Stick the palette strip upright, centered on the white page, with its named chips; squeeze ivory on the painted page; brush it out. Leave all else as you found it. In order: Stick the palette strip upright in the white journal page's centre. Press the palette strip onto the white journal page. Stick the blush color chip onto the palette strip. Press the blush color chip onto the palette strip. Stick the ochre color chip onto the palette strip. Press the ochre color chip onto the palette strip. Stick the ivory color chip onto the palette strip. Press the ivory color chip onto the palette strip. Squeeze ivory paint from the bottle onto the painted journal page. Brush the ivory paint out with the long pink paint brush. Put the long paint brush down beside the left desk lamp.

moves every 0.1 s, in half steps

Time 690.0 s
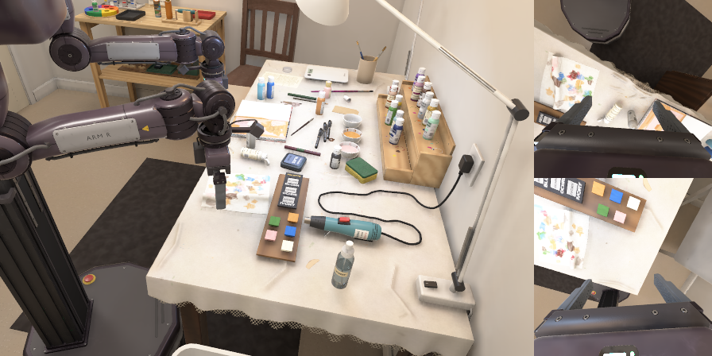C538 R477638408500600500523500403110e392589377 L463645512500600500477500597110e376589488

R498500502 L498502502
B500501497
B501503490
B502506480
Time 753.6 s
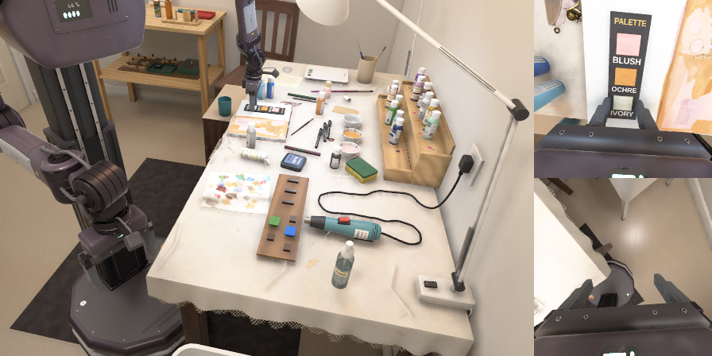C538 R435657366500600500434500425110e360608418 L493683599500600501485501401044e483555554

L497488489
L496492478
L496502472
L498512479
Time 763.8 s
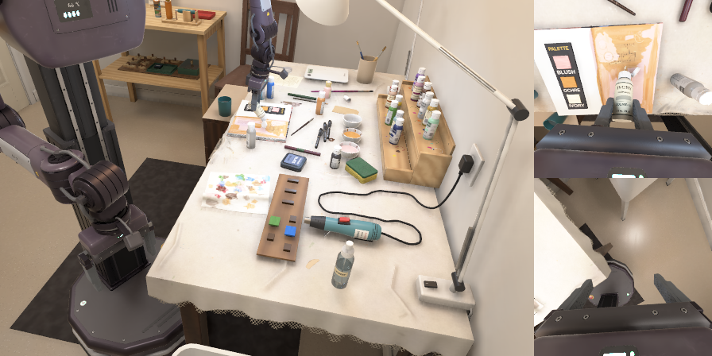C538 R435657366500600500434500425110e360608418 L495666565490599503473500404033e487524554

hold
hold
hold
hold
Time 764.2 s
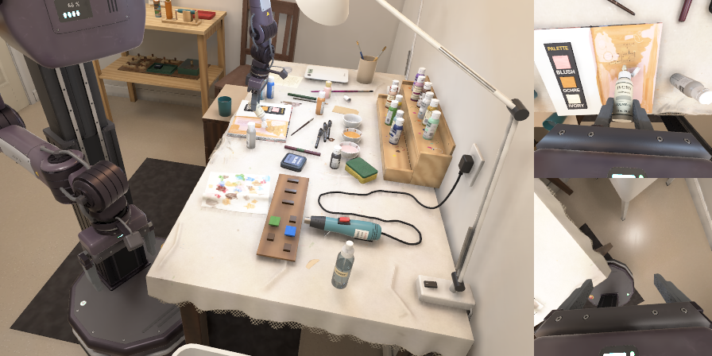C538 R435657366500600500434500425110e360608418 L495666565490599503473500404033e487524554

hold
hold
hold
hold
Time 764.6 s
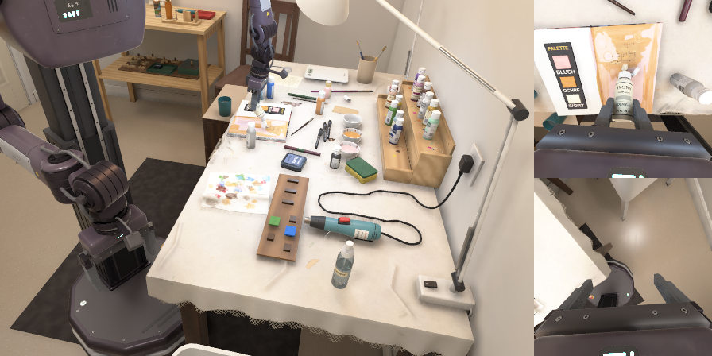C538 R435657366500600500434500425110e360608418 L495666565490599503473500404033e487524554

hold
L501502502500500500508
hold
hold
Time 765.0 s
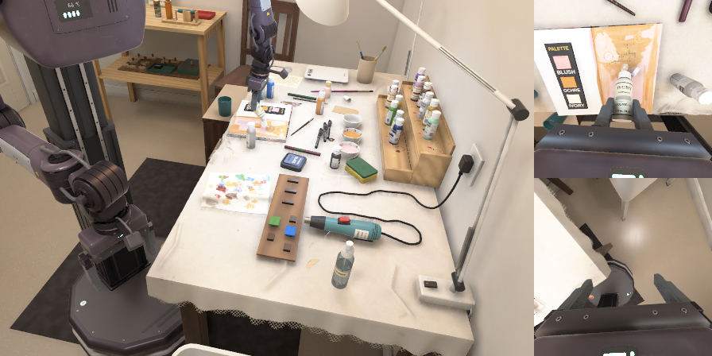C538 R435657366500600500434500425110e360608418 L495666565490599503473500404033e487524554

hold
hold
hold
hold
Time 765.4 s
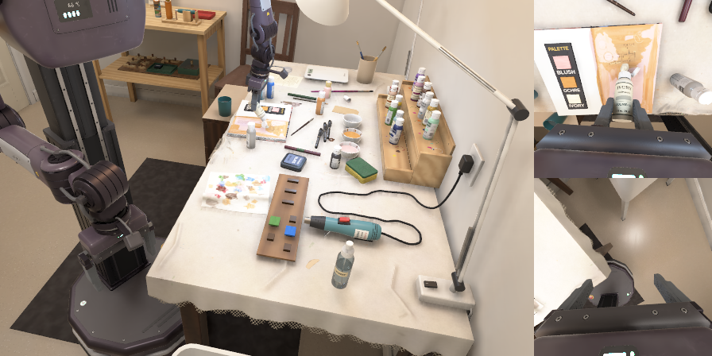C538 R435657366500600500434500425110e360608418 L495666565490599503473500404033e487524554

L499504504
hold
hold
L499486502
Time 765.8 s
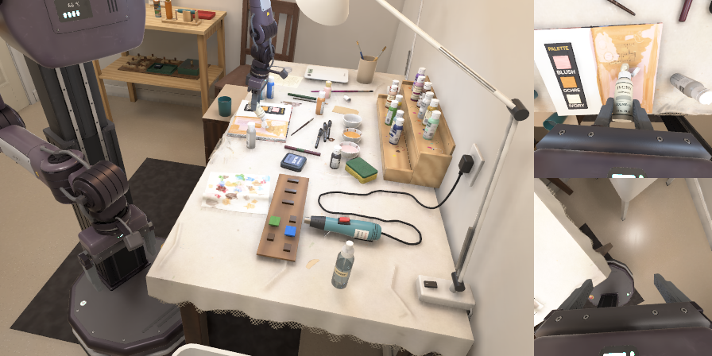C538 R435657366500600500434500425110e360608418 L495666565490599503473500404033e487524554

L499468498499500498500
L501456477497500489500
L499454456494500479500
L497468441490502470500
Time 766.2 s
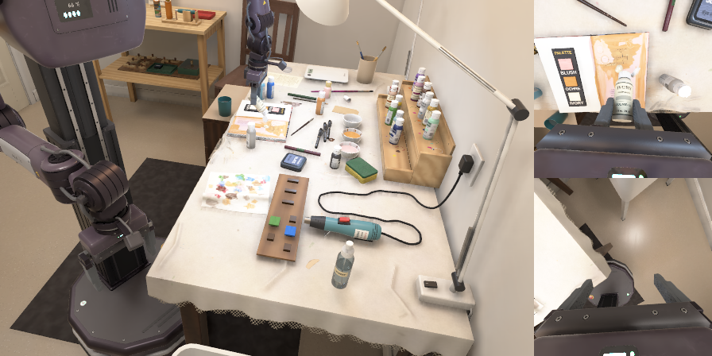C538 R435657366500600500434500425110e360608418 L495656560498600501473501404033e485513553

L496488432490502465500
L497500428490502465500
L499502429488502465500
L497502428487502467500
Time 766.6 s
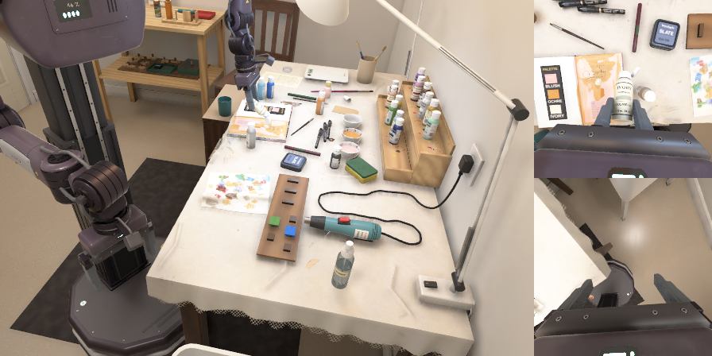C538 R435657366500600500434500425110e360608418 L495654544524597493471501404033e484513554

L497500428489502467500
L496500430490500465500
L496500430488500465500
L496504430488502465500
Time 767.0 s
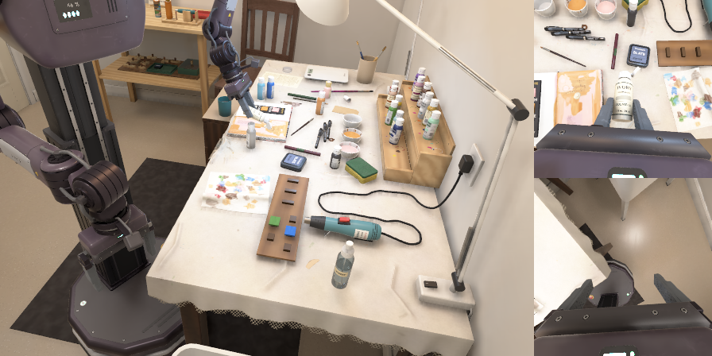C538 R435657366500600500434500425110e360608418 L494654527548587485470500405033e487526555

L497512432490502465500
L497532447492500472500
L497552461492500479500
L499566477496500486500
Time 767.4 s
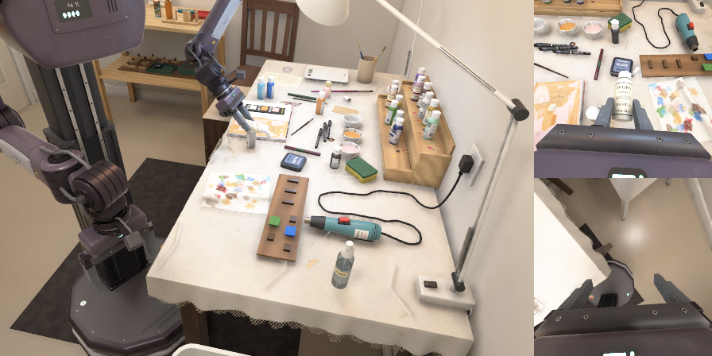C538 R435657366500600500434500425110e360608418 L493660515564574479469500405033e486551553

L498574491
L500578500e495560475
L499576502
L501564502
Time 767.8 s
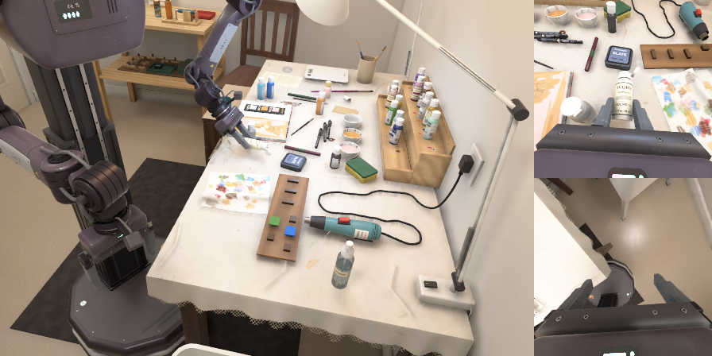C538 R435657366500600500434500425110e360608418 L493676513566572479469500405033e484566548

L499552504
L499538504
L499526502498500499512
L499514502
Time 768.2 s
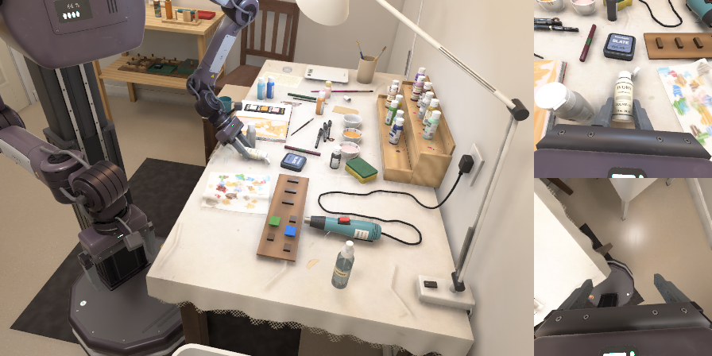C538 R435657366500600500434500425110e360608418 L493685513566572479470500405033e481572545

hold
L499504504
hold
hold
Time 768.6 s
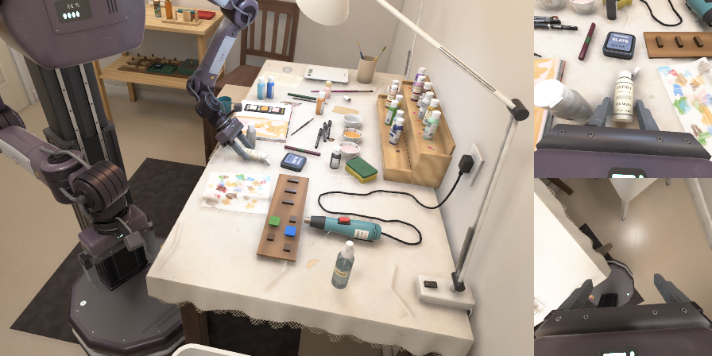C538 R435657366500600500434500425110e360608418 L493685513566572479470500405045e481572545

hold
hold
R487504494 L499484502
R472506483 L499462502
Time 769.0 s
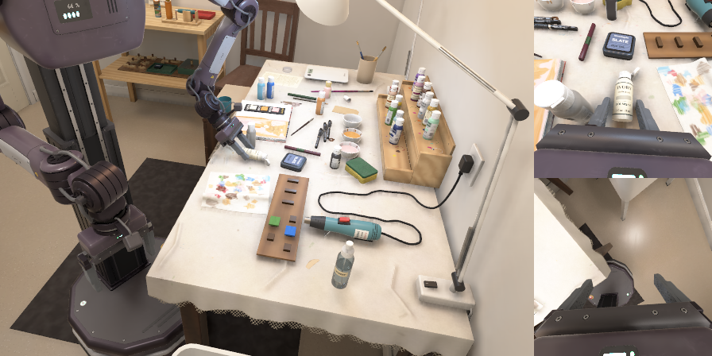C538 R434657365500600500434500425110e360608418 L493683513566572479470500405045e482571546

R451510468 L499436502
R434516457 L499414502500500500500
R423518450 L501402504499500502500
R420518447 L503402511501496504500
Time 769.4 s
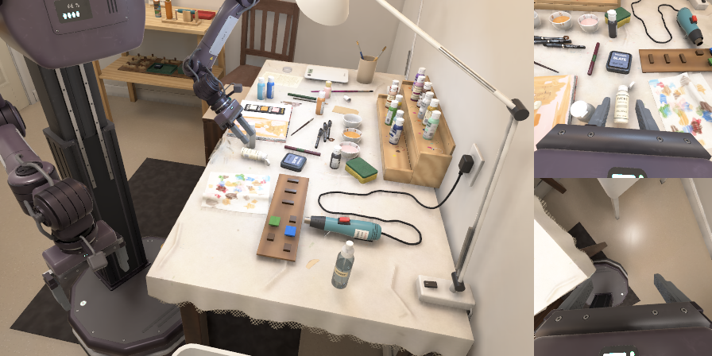C538 R420660355500600501434501425110e358607423 L492665514566573479470500405045e485557551

R418518446 L507424533504488514500
R418518446 L507452552506482523500
R420518447 L506476562505478526500
R423518450 L505494566503478530500
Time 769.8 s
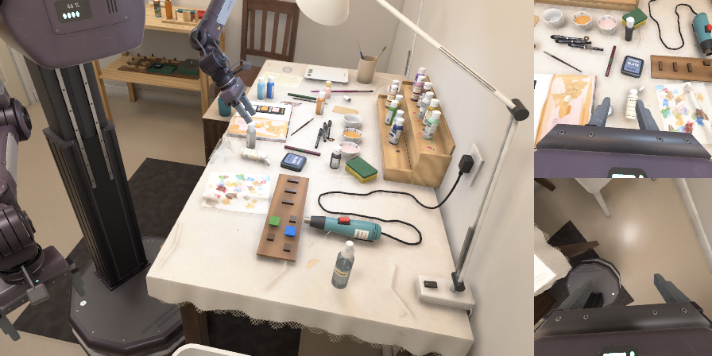C538 R402664343500600501434501425110e361607424 L494653523556582490482500402045e487533555

R432514454 L505504566503478530500
R445512462 L503506566501478530500
R461508476 L503506566501476530500e479436502
R475504486 L503506566501476530500e479450502
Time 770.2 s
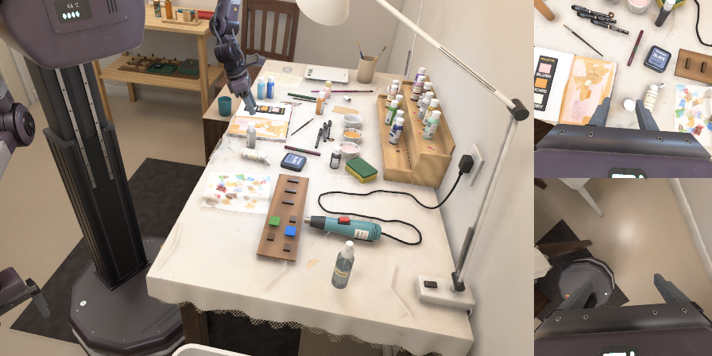C538 R390667334500600501434501425110e364608421 L495653537537593500499500400045e484516555

R487502496 L503508566499478531500e483462501
L502508563497478530500
L502506563497476530500
L502504563495476530500
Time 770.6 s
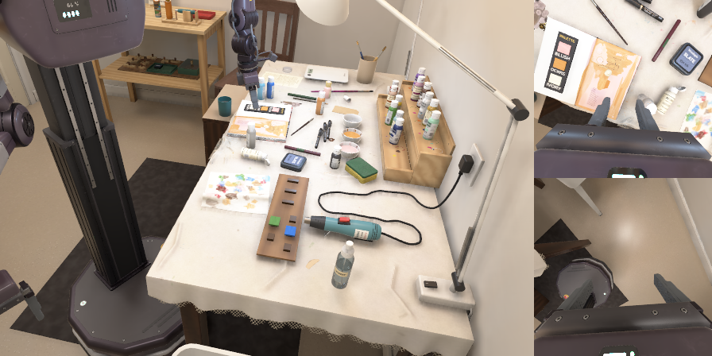C538 R388667333500600500434500425110e364607421 L496654550515599503517500401045e482511555

L502504561493478529500
L503504559493478529500
L504504557491476529500
L504504557489478528500
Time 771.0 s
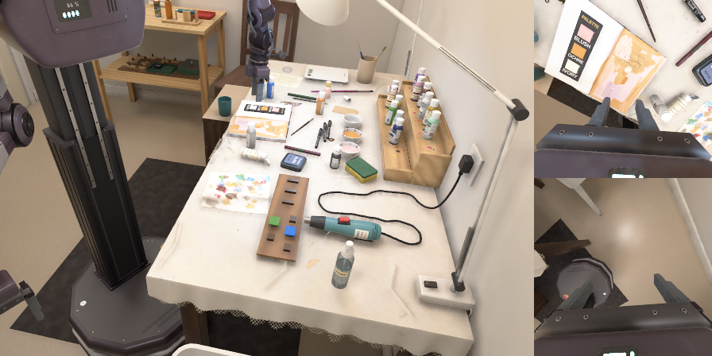C538 R388667333500600500434500425110e364607421 L497654563493600498534500406045e482513555

L504506557487478528500
L504504557487478528500
L504504556486478527500
L505502554484478524500
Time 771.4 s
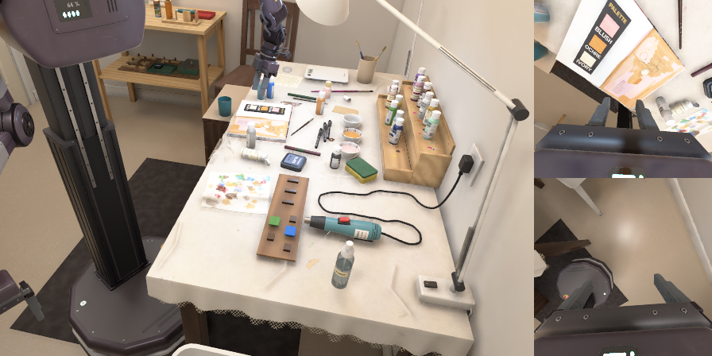C538 R388667333500600500434500425110e364607421 L497654575473595485550500413045e486522555

L506502550485480521500
L506504542488484517500
L503504532492488512500
L501504523496492507500
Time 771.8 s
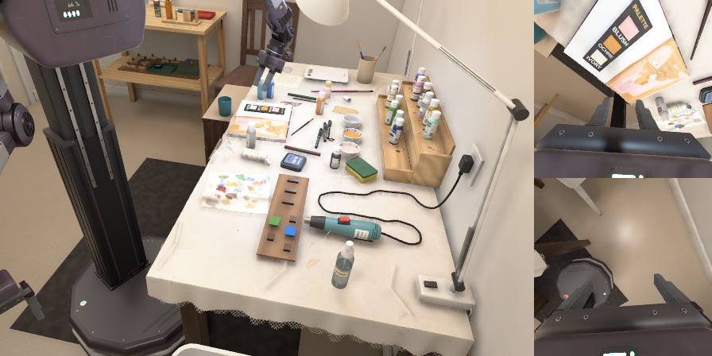C538 R388667333500600500434500425110e364607421 L499654583463589473560501420045e488534554

L500506515
hold
hold
L497506510498500499500
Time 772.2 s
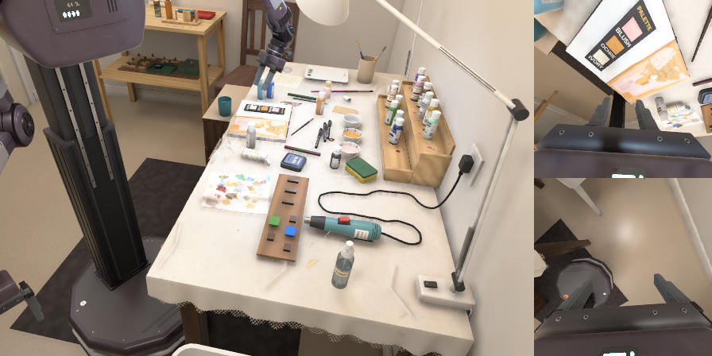C538 R388667333500600500434500425110e364607421 L499653584463588472561501421045e488536554

hold
hold
hold
hold
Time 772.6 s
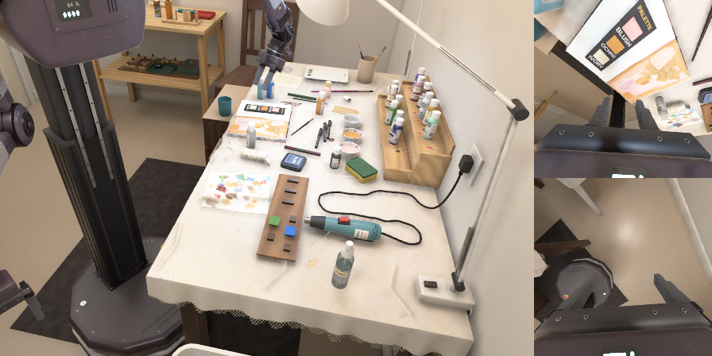C538 R388667333500600500434500425110e364607421 L499653584463588471561500421045e488536554

L500508508
R501502504 L499510510
hold
hold
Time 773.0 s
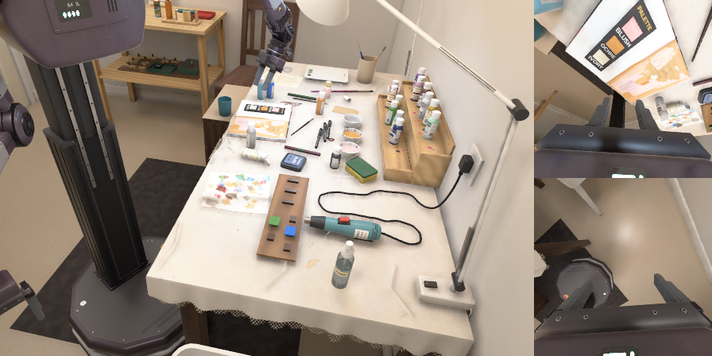C538 R388667333500600500434500425110e363607421 L499654584463588471561500421045e488536554

hold
B499502500
B497507499
B493515498
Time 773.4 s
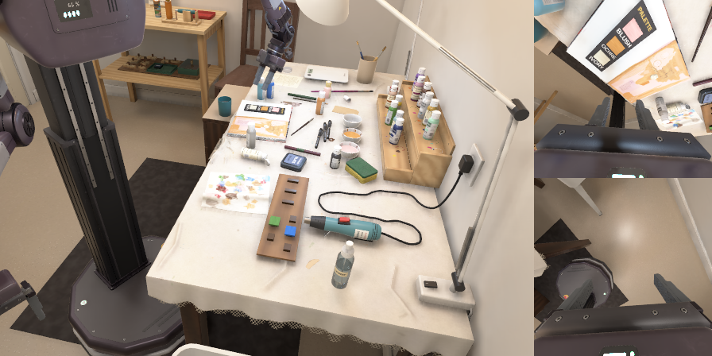C538 R388667334500600501434500425110e364607422 L499653585463588472561501421045e488536555

B489523497
B485531496
B481538496
B479543495
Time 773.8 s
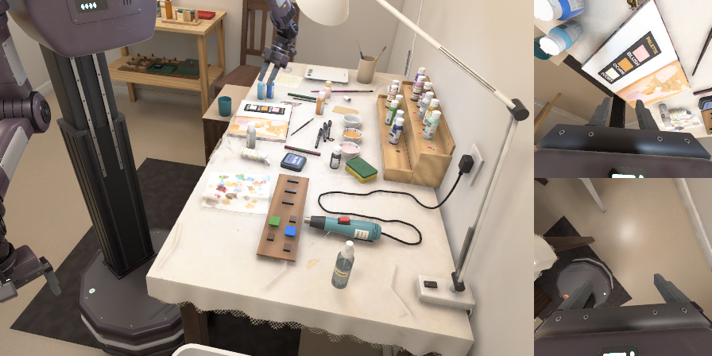C538 R391666349500600500433500426110e367608435 L504654599462588472560500420045e493536568

L500500494 B477547494
B476551493
B475553492
L497502503 B473556492
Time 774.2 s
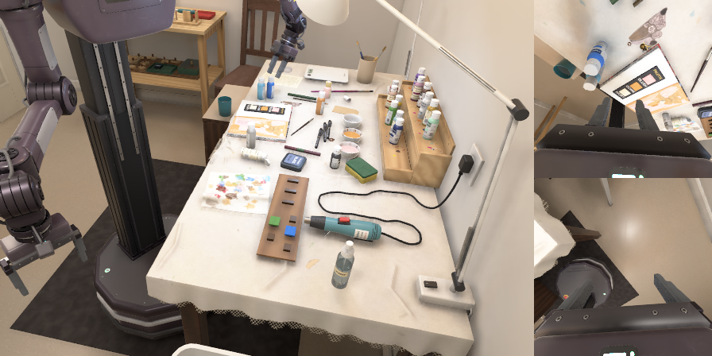C538 R395667372500600500432500427110e373608459 L514654620462588473559500419045e502536590

B472557493
B473558493
R496502499 B473557493
B474555493
